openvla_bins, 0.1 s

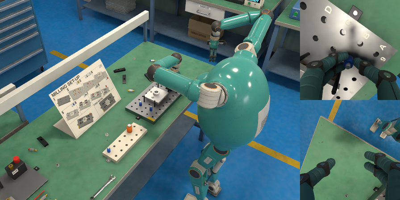R 426 -298 2089, -2 75 66, -4 66 -75, 56, tips 0 -37 145, 12 35 147, -12 35 146. L 146 -81 2004, -6 75 66, 99 10 -2, 10, tips 0 14 145, 12 -11 146, -12 -15 146. Base. Camera 1311, 1 -75 -66

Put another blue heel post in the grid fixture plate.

128 128 128 128 128 128 113 128 128 128 128 128 128 128 128 128 128 128 128 128 128 128 31 128 129 128 128 127 128 128 127 128 128 128 128
